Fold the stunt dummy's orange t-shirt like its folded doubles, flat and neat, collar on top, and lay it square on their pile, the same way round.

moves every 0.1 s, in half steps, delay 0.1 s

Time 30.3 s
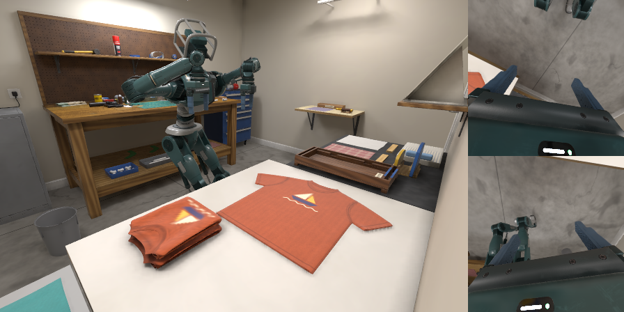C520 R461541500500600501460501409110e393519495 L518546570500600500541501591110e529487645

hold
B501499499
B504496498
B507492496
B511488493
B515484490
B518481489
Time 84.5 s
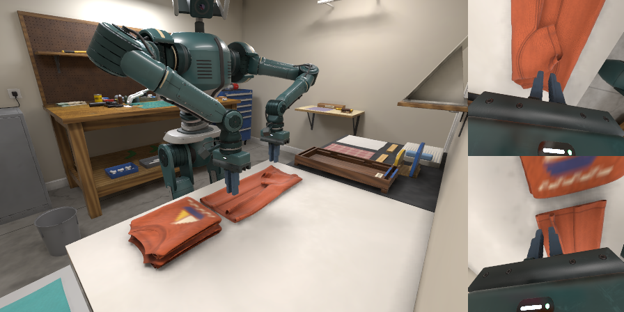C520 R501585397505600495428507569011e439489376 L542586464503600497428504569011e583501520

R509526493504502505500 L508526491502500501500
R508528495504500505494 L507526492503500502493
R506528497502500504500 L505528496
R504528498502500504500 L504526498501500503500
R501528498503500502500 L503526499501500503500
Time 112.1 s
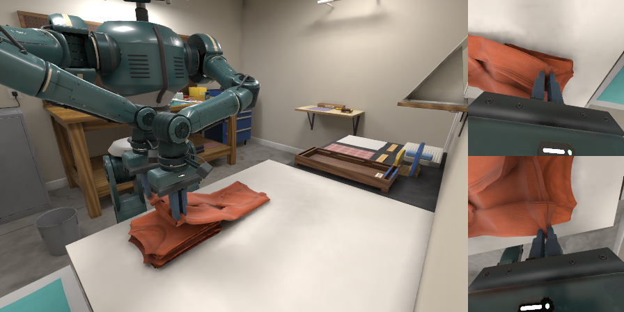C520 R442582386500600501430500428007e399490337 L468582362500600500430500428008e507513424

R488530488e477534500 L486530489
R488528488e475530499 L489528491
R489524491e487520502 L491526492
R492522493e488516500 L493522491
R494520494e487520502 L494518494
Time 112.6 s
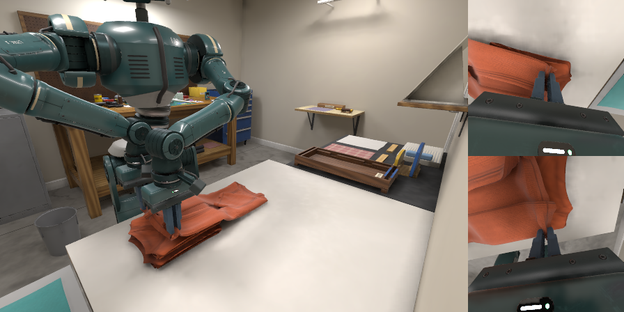C520 R439590383499600501430500428007e394496336 L464590359500600500430500428008e501517423

R496514495e486522504 L495514497
R497510498e487516502 L495512497
R497508498e492512502 L498508496
R498506499e497506501 L499506497
hold
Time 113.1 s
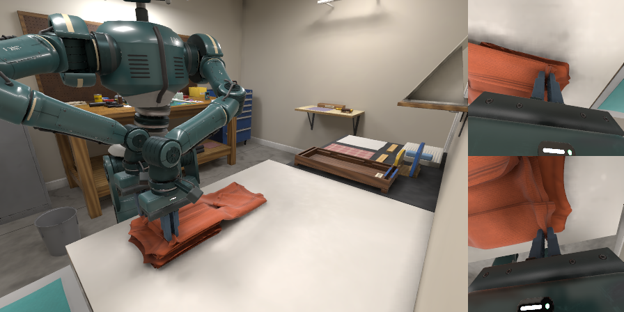C520 R438593382500600501430500428007e391501337 L463593358500600500430500428008e497518422

hold
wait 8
R499502497
hold
R500502500
hold
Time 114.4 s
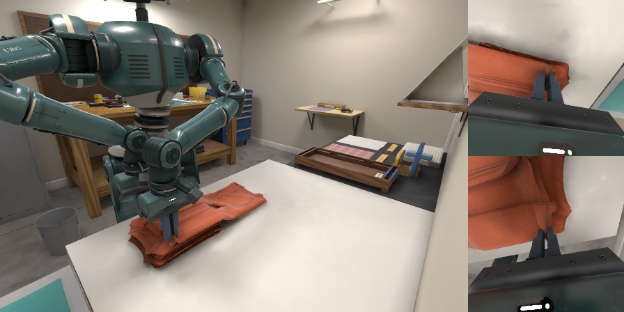C520 R438594382500600501430500428007e391501337 L463593358500600500430500428008e497518422

R500502500500500500506 L502502501500500500505
R498502499 L500502500
R498502496500500500509 L498502499500500500505
R496500495 L495502497
R496498495500500500505 L496500495502500501505
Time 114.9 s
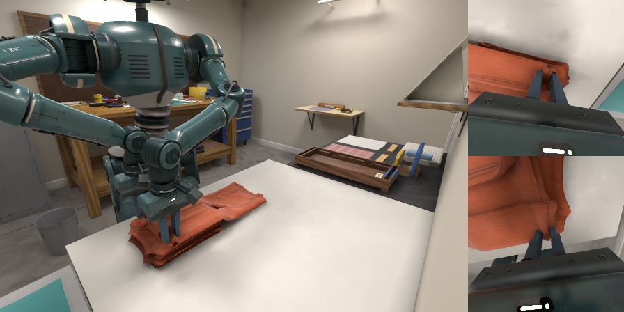C520 R438594382500600501430500428018e390501337 L463594357500600500430500428018e497518422

R496498495 L496500495
R496500495500500500505 L496502495500500500505
R495502497 L495502497
R497502498500500500505 L495502497500500500505
R498504496 L496504495
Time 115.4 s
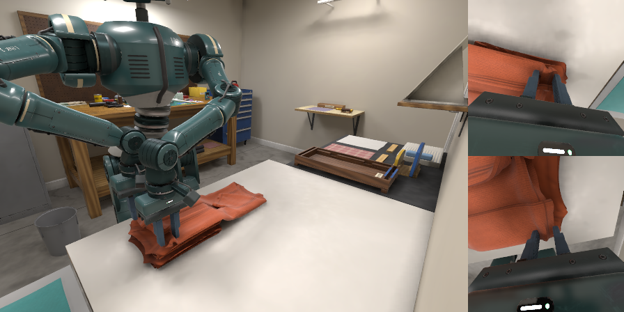C520 R436594381500600501430500428032e389501337 L462594356500600500430500428032e494518421

R496504495500500500505 L496504495500500500505
R496502495 L496502495
R495502497 L498502496
L497502498
hold
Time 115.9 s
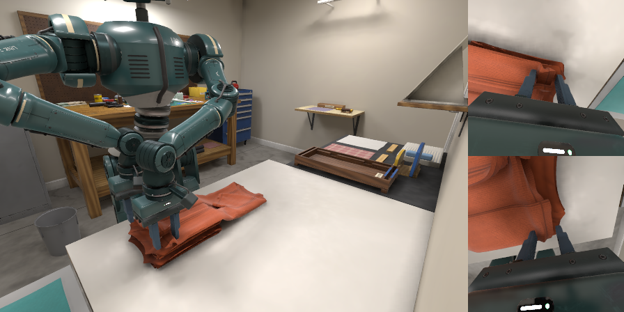C520 R435595380500600501430500428038e387501337 L461594355500600501430500428038e492519420

hold
R499502497 L500502500
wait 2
R500500500
R500496500 L500498500
R500490500 L500492500
R500484500 L500484500
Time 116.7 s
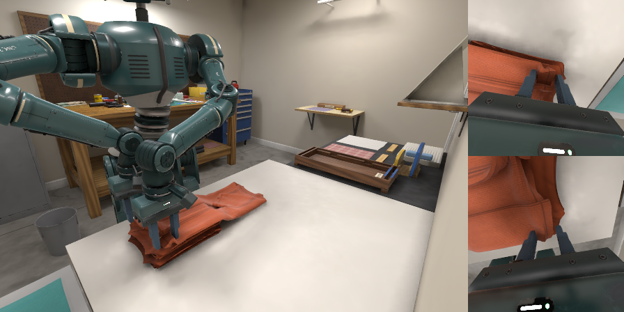C520 R435594379500600501430500428038e387501337 L460594355500600501430500428038e492519420

R502478501 L500476500
R503474502 L502472501498500499497
R505472503498500499496 L502472504498502499496
R506480501 L502480504
R507490504500500500488 L503488506500500500490
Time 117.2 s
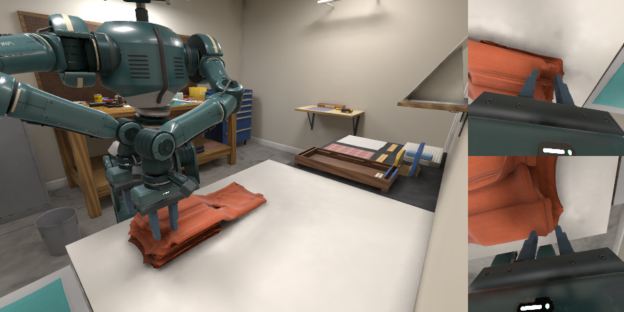C520 R436588380500600500430500428034e386497336 L461588356500600500430500429034e496516420

R512496507 L505496512
R518498508500500500489 L509500517500500500489
R522502510 L511502520
R523504511500500500492 L511502525502500501492
R523504511 L511504525
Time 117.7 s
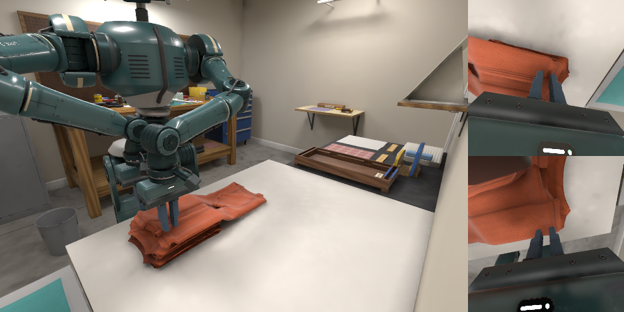C520 R440587382500600500430500428010e390498336 L463587360500600499430500429010e501516422

R519504511500500500494 L509504519500500500495
R512504507 L506506513
R508506502 L504508509
R504512500 L501514505
R503518502 L501518503
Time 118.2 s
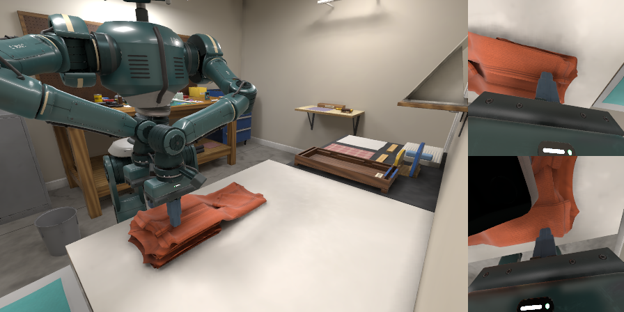C520 R444589384500600500430500428000e396499337 L464589364500600500430500429000e506517425

R502520501 L500518500
R500518500 L500516500
R500512500 L500512500
R500508500 L499508502
hold
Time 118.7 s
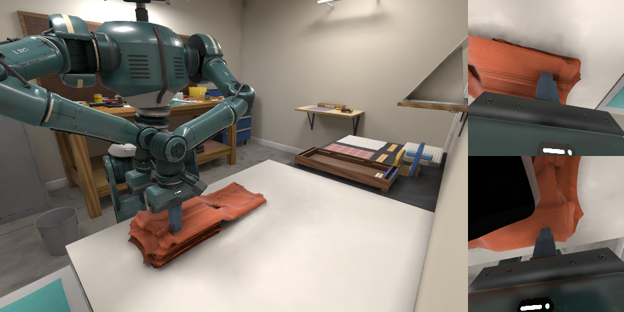C520 R445593384500600500430500428000e397502338 L464593364500600500430500429000e505519425

L500502500
hold
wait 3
R500502500 L500502500
hold
R500502500 L500504500
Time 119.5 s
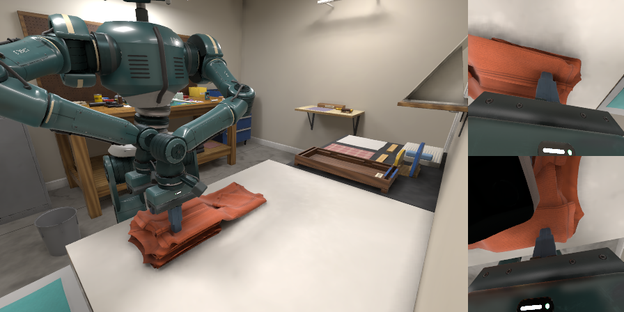C520 R444594384500600500430500428000e397503338 L464593365500600500430500429000e505519426

R500502500
R500502500500500500510 L500502500500500500510
R499502497500500500508 L499502497500500500508
R496502495500500500512 L496502495500500500511
R494502494 L494500494
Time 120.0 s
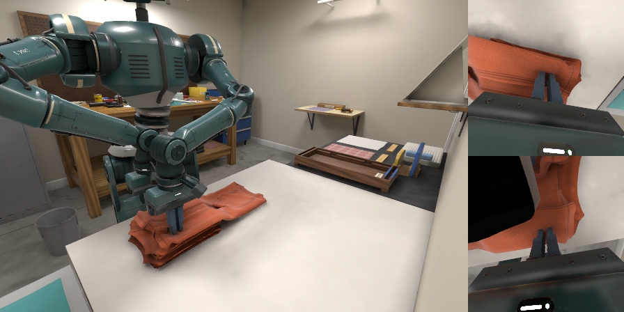C520 R444594384500600500430500428006e397503338 L464594364500600500430500429006e504519425

R494502494500500500509 L494500494500500500509
R496502495 L496500495
R496502495500500500506 L496500495500500500506
R494502494 L494500494
R494502494500500500506 L493502496500500500506
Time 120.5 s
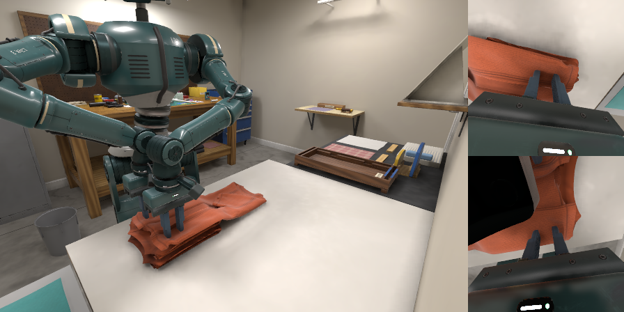C520 R443594382500600500430500428025e395503338 L463594363500600500430500429025e502519424

R494502494 L493502496
R494502494500500500507 L494502494500500500507
R494500494 L494502494
R494502494500500500506 L494502494500500500506
R494502494 L494502494
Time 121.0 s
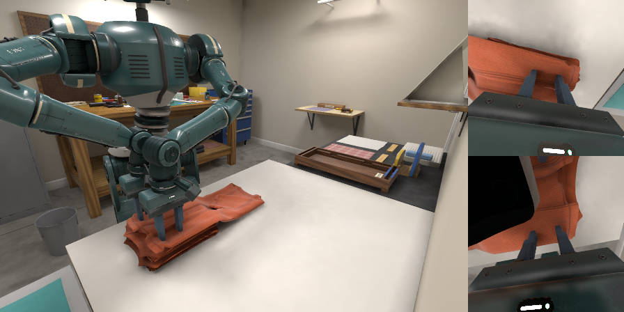C520 R442594381500600500430500428042e393502337 L462594361500600500430500429041e500519423

R494502494500500500507 L494502494500500500507
R494502494 L496502495
R494502494500500500506 L496502495500500500506
R494500494 L494502494
R496502495 L494502494
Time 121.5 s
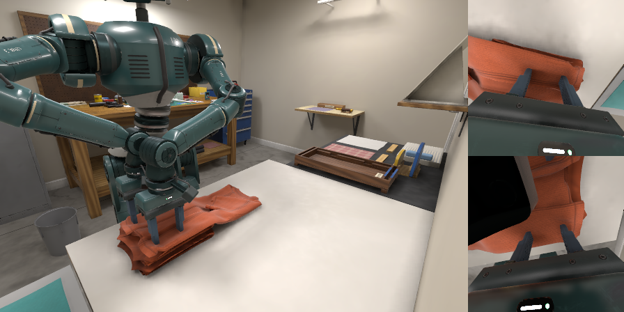C520 R440595380500600500430500428055e391502337 L460594360500600500430500429056e498519423

hold
R498502499
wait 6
L500504500
hold
L500502500
R502504501 L502502501
R502504504 L503504502
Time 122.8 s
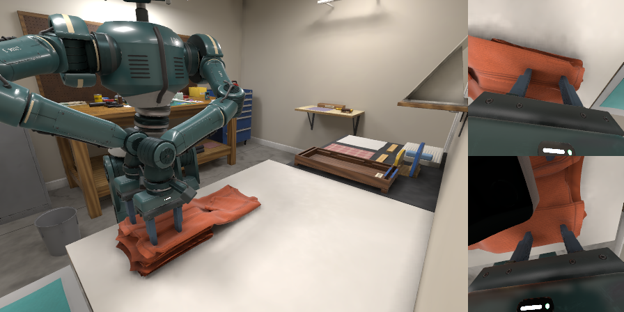C520 R440595379500600500430500428056e390501337 L460594360500600499430500429055e497519422

R504502505 L504504505
R506502506 L506502506
R508502507 L508502507
R508502507 L508504507
R506502506 L508504507
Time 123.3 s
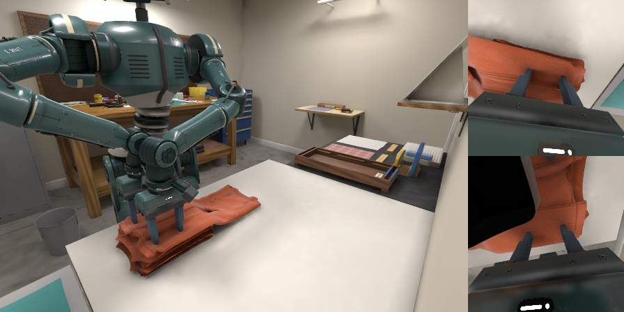C520 R440595380500600499430500428056e392502337 L460594360500600499430499429056e498519423

R506502506 L508502507
R506502506 L509502505
R508500507 L507502504
R508502507 L506502506
R506502506 L506504506
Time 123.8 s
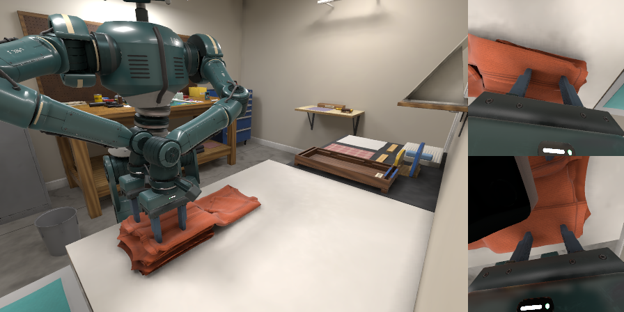C520 R442595381500600500430500428056e393502337 L462594362500600500430500429056e500519424

R507502504 L507502504
R507502504 L507502504
R507500504 L508502507
R506502506 L506504506
R506502506 L506504506
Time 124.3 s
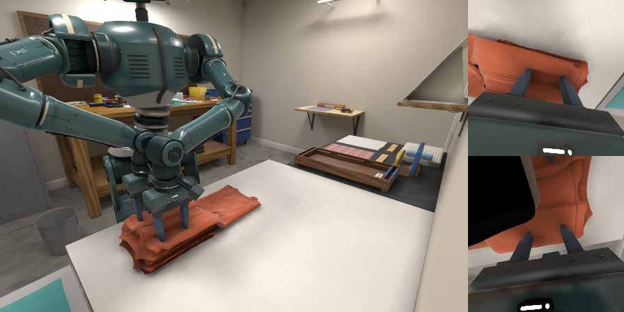C520 R443595383500600500430500428056e395503338 L463594363500600500430500429056e502519425

R506502506 L506502506
R506502506 L507502504
R506502506 L507504504
L505504503
R502500501 L503502502
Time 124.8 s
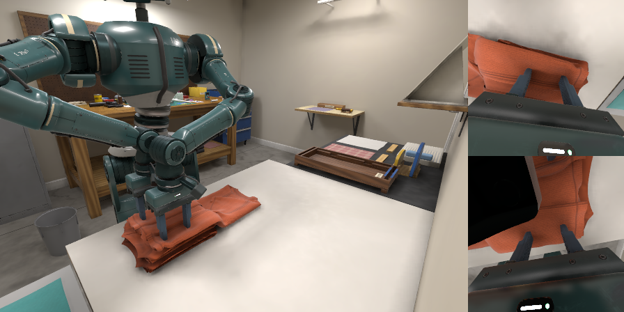C520 R444595384500600500430500428056e397504338 L464594364500600500430500429056e504519426

L503502502
R502502501
L502504501
hold
hold
R500494500 L503494499
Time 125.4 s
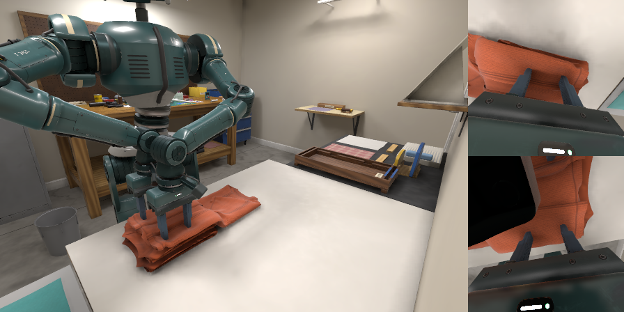C520 R445595384500600500430500428056e397504338 L464594365500600500430500429056e504519426

R500484500500500500496 L503484499501500498496
R502476501 L503476499
R501470503500500500494 L503468499500498500494
R500468504 L505468499
R501470503500500500497 L507470500502500501497
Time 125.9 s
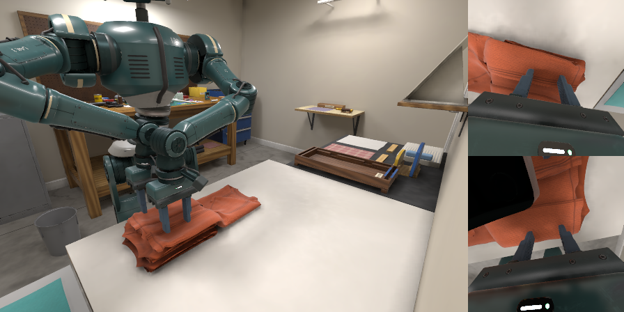C520 R445589385500600500430500428049e397501338 L465589365500600500430500428049e506517425

R503472506 L511472502
R508472510500500500495 L515474502500500500496
R512474514 L520476505
R513478517 L523478509
R513484517 L518484508
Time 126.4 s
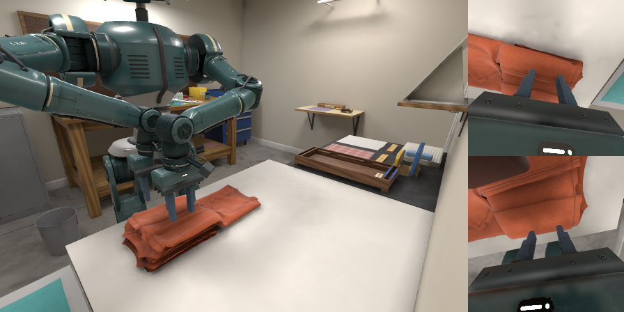C520 R446582387500600500430500428041e398498337 L469582365500600500430500428042e510513426

R509488512 L514490504
R504494505 L508494502
hold
L500500500
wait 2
R504500505 L504500505
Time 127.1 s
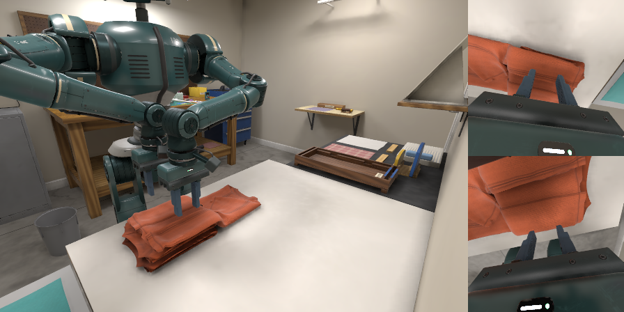C520 R448580389500600500430500428041e401497338 L472580366500600500430500428042e514512428

R510500511502496501497 L508500510500504500497
R519500518502494501500 L520502517500506500500
R526502527500492500500 L528502523500508500500
R534502536500488500500 L536502533500512500500
R543502541500486500500 L541502540500514500500
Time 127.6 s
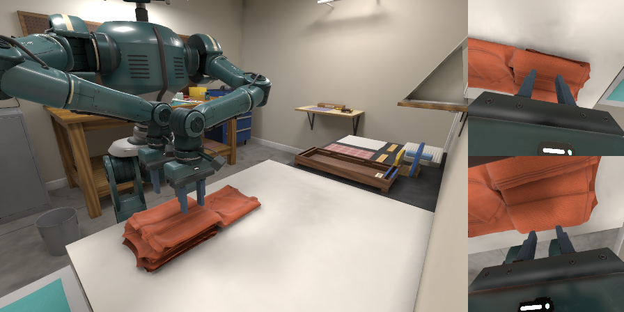C520 R452580393500600500433500426038e407498339 L476580370500600500428500431039e518512431

R545502545500484500500 L546502544502516501500
R545502545500484500496 L548502545502516501496
R545504545501484498500 L546504544500516500500
R545506545501484498500 L546506544500516500500
R545506545500486500500 L547506542500516500500
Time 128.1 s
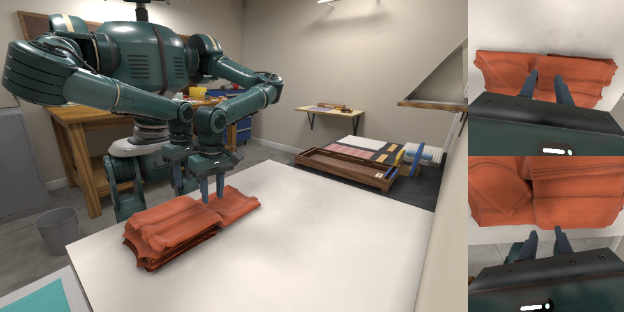C520 R463580405500600500445500417034e423501346 L487580382500600500418500442035e530511442

R545506545500486500500 L546506544500516500500
R544506544500484500500 L546506544502514501500
R544506544500484500497 L545508543502514501497
R544510544501486498500 L545512543500514500500
R545516543501486498500 L545516543500514500500
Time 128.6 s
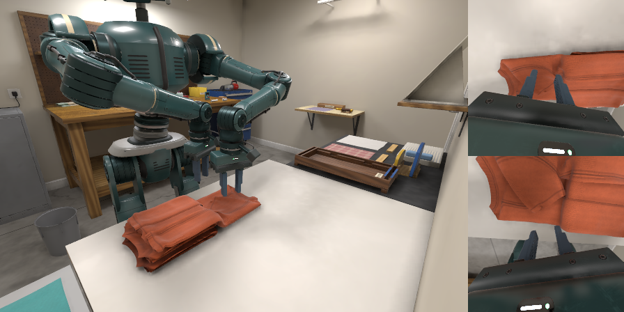C520 R475582418499600500457500410032e437504357 L500582393500600500411500454032e539509456

R543524541500486500500 L545524543501514498500
R543530541500488500500 L545532543501512498500
R541536540500488500500 L545538543500512500500
R539540539501488498500 L541540540500512500500
R535538535501490498500 L535536535500510500500
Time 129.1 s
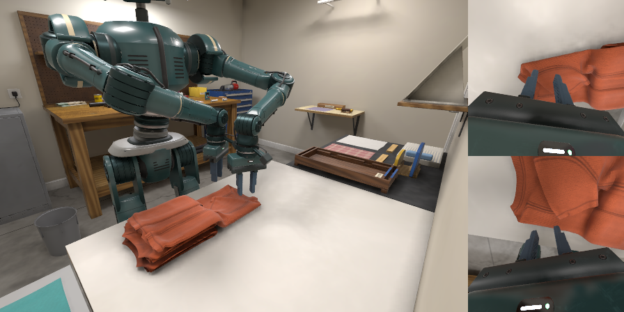C520 R487589429499600500468500405031e447509371 L512589405500600500406500466032e543510469

R528530528500492500500 L528530528502508501500
R519520518500494500500 L522522518500506500500
R510514511 L512514512500504500500
R504506505501498498500 L504506505
hold
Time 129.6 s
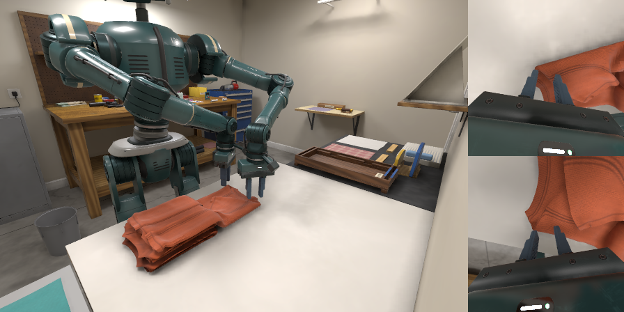C520 R493596436499600500475500403031e451514380 L518597412500600500404500473032e545511476

hold
hold
R501506498 L500504500
R503512499 L500510500
R503518499 L501516503
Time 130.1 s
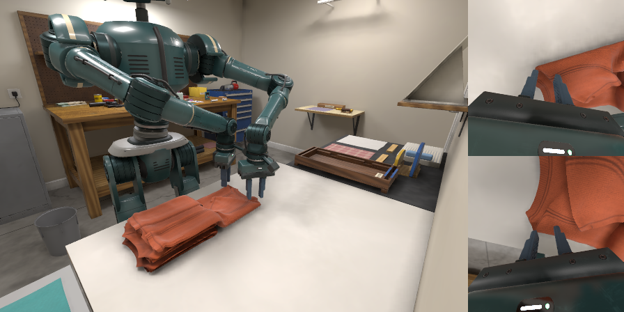C520 R493597436500600501476501403031e451514380 L518597412500600500404500473032e544511476

R503520499498500499500e494518506 L501518503
R503520499e493526508 L499520502
R503520499e492526509 L499520502e499504495
R503518499 L501516503
R503514499 L502512501498500499500
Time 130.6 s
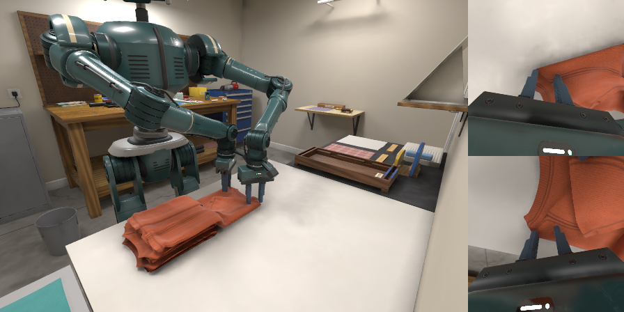C520 R494603436500600500476500403031e449519382 L518602413500600500404500473032e544513475

L500508500
R500502500
hold
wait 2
R500504500 L500504500
R500506500 L500506500
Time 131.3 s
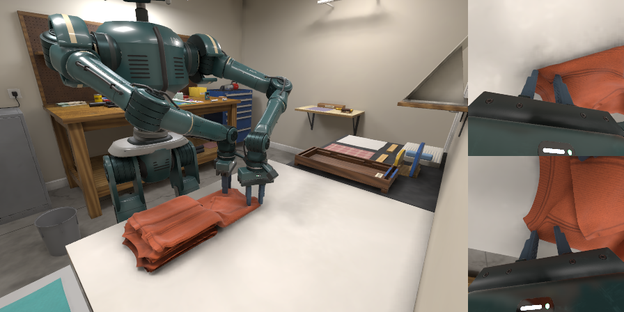C520 R494604436500600500476500403031e449521383 L519604413500600500404500473032e543514475

R500506500 L500506500
R500504500 L500506500
R500504500 L500506500
R500504500499502502496 L500506500500500500496
R501504498 L500508500
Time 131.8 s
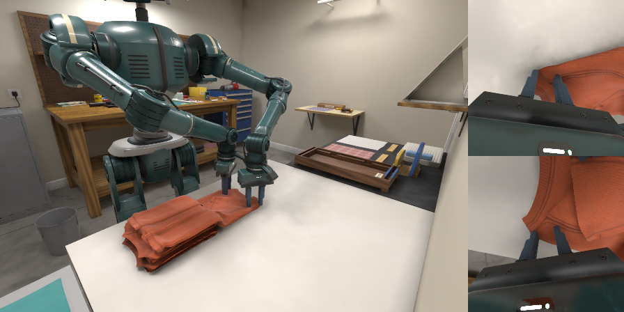C520 R494605436500600500476500403031e449521383 L519605413500600500404500473031e543515475

R500504500500500500500 L501506503
R500504500
R500506500500500500496 L502506501500498500495
hold
R500504500 L502506504
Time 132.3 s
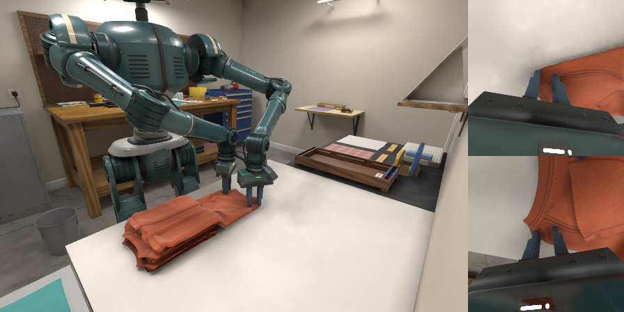C520 R494605436500600499475499403024e449521384 L518605412500600499404500473023e543515475

L502506504503500499500
R500506500500500500495 L502506504503500499496
hold
hold
hold
R501504498502500501496 L502508504501500498495
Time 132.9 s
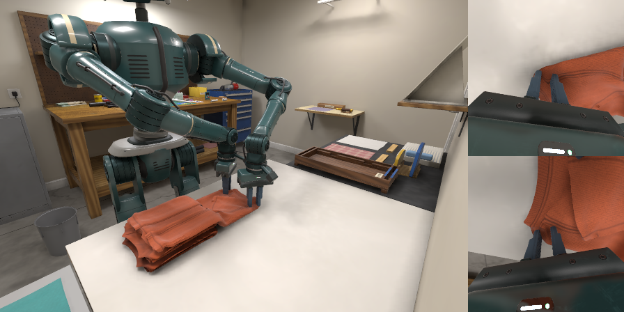C520 R494605436500600499475499403020e449521384 L518605413500600499404500473020e543515475

hold
L502506504
R500506500
R500506500500500500495 L502506504502500501496
hold
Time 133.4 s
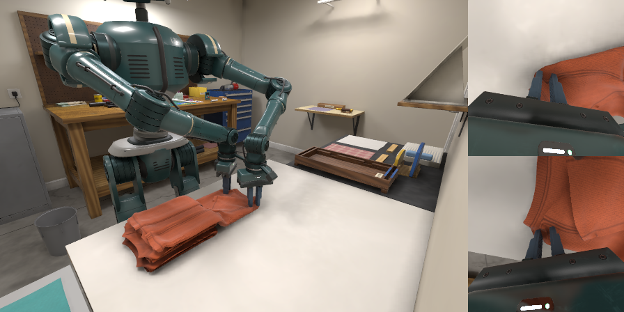C520 R495605436500600499475499403013e449521384 L518605413500600499404500473013e543515475

hold
hold
R502504501500500500497 L501508503501500498496
R503504499500500500497
R501506498
L502506504
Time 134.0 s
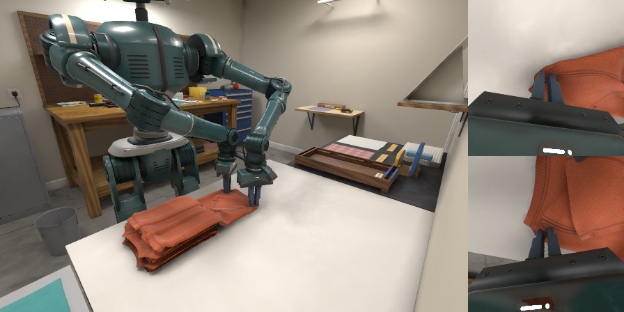C520 R495605436500600499475499403009e449521384 L518605413500600499404500473008e543515475

R500506500502500501497 L502506504502500501497
hold
R501506498500500500503 L501508503500498500505
hold
R501504498500500500495 L501506503503500499495
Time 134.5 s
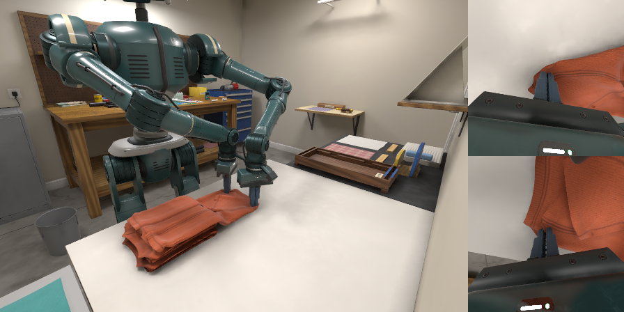C520 R495605436500600499475499403005e449521384 L518605413500600499404500473003e543515475

hold
R499506497
hold
L502506504500500500500
hold
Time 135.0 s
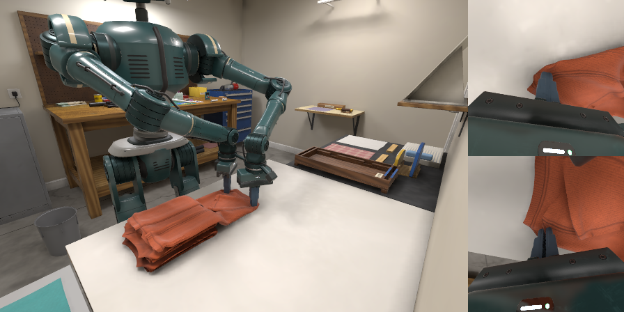C520 R495605436500600499475500403003e449521384 L518605413500600500404500473000e543515475

L501508503
hold
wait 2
L502494501
L501488503
L502484501502498501500
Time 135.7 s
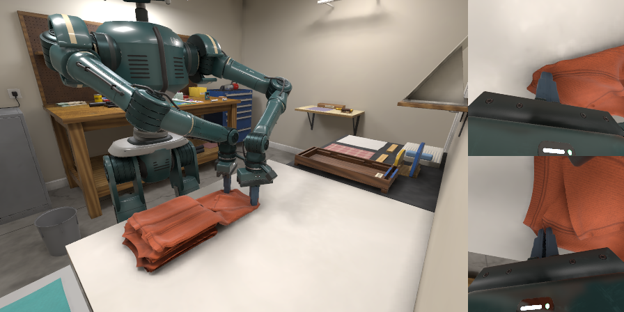C520 R495605436500600500475500403003e449521384 L518604413500600499404500473000e543515475

L502480501502496501510
L502480501502492501508
L500484500500488500517
L503486499501484498500
L504486500501478498522
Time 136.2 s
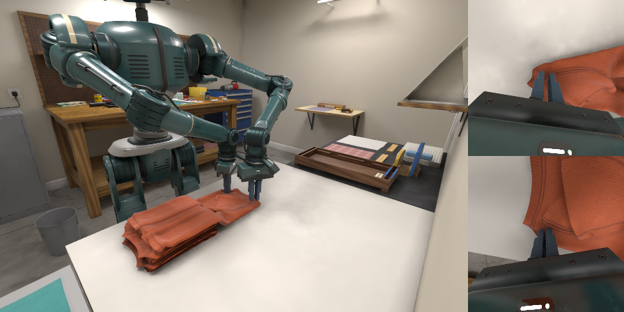C520 R495605436500600500475500403003e449521384 L518599413500600500406500466014e544513476

L504488500500476500500
L504492500500478500509
L504496500500482500500
L503498499500488500500
L500498500500494500500
